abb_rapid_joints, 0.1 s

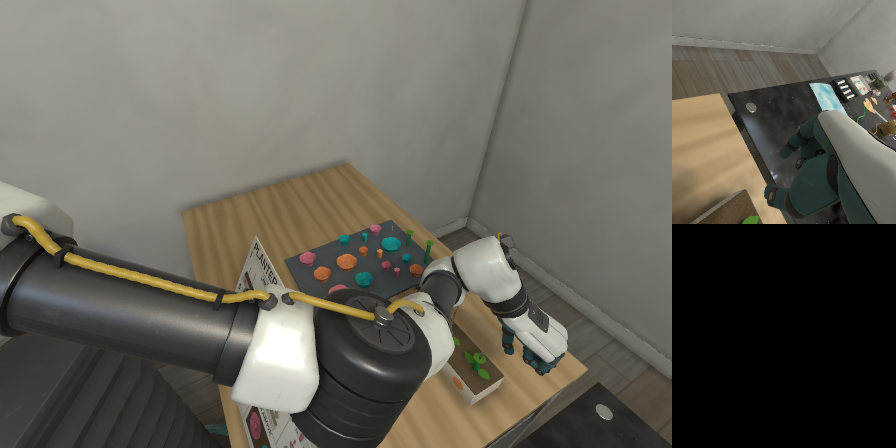R joints -19 66 63 35 -69 108, 169 -791 140, -3 -2 -100, -47 -88 3, 20, tips 15 22 124, 15 71 125, 6 44 74, -10 40 66, -21 39 60. Torso joints 449. Base. Camera -135 -491 697, 77 6 -63, 4 -100 -5
MoveAbsJ [-19.2,66.1,63.2,35.1,-69.4,108.2], vmax, fine, tool0;
g_MoveTo 20.1;
Set_thumb [15.5,22.4,124.4];
Set_index [15.4,71.3,125.2];
Set_middle [6.0,43.6,74.0];
Set_ring [-9.7,39.7,65.6];
Set_little [-21.2,39.3,59.7];
Set_torso [449.1];
Set_base [0.0,0.0,0.0];

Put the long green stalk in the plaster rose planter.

MoveAbsJ [-19.3,65.3,61.4,33.7,-65.5,105.1], vmax, fine, tool0;
g_MoveTo 19.9;
Set_thumb [15.6,23.0,124.4];
Set_index [15.3,71.3,125.1];
Set_middle [5.9,43.9,74.0];
Set_ring [-9.7,39.8,64.7];
Set_little [-21.0,39.3,59.8];
Set_base [-0.1,-0.1,0.0];
